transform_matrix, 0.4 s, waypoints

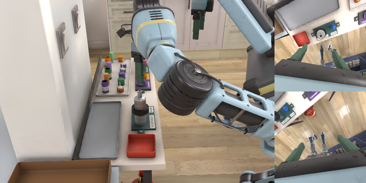R 412 -132 1131, 0 0 -100, 0 -100 0, 110. L 524 142 1065, -1 0 -100, -24 -97 0, 82. Base. Camera 255 940 1477, 31 -81 -49, -94 -34 -3
right matrix: 1.000 -0.001 -0.001 0.412 -0.001 -1.000 0.001 -0.132 -0.001 -0.001 -1.000 1.131; gripper: 0.110
left matrix: 0.971 -0.239 -0.011 0.524 -0.239 -0.971 0.003 0.142 -0.011 0.000 -1.000 1.065; gripper: 0.082
base: 0.000 0.000 0.000

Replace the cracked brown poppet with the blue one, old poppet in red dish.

left matrix: 0.962 -0.273 -0.002 0.545 -0.273 -0.962 0.004 0.133 -0.003 -0.004 -1.000 1.053
